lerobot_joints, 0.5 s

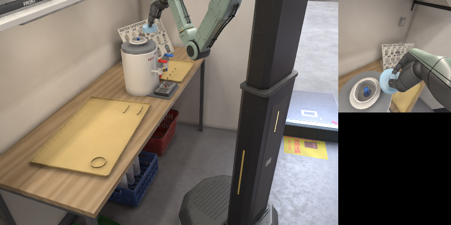R joints 11 27 117 1 -101 33, 685 -74 1189, 23 30 -93, 81 -59 1, 8, tips 20 36 148, 21 74 150, 9 54 76, -14 52 67. Torso joints 771. Base. Camera -609 1018 1683, 61 -57 -55, -70 -71 -4
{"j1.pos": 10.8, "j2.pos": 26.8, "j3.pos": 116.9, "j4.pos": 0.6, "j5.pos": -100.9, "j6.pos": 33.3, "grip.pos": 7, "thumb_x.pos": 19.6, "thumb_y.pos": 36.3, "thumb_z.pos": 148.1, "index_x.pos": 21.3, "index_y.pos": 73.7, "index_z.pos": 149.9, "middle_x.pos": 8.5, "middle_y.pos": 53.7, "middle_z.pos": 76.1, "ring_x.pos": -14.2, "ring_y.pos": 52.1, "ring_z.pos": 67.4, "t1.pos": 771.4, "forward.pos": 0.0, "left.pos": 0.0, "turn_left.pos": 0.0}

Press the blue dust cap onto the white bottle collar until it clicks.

{"j1.pos": -0.1, "j2.pos": 26.0, "j3.pos": 117.7, "j4.pos": -6.6, "j5.pos": -101.7, "j6.pos": 40.0, "grip.pos": 0, "thumb_x.pos": 20.6, "thumb_y.pos": 50.2, "thumb_z.pos": 143.7, "index_x.pos": 23.4, "index_y.pos": 59.9, "index_z.pos": 145.7, "middle_x.pos": 8.5, "middle_y.pos": 53.7, "middle_z.pos": 76.0, "ring_x.pos": -14.3, "ring_y.pos": 52.1, "ring_z.pos": 67.4, "t1.pos": 771.4, "forward.pos": 0.0, "left.pos": 0.0, "turn_left.pos": 0.0}
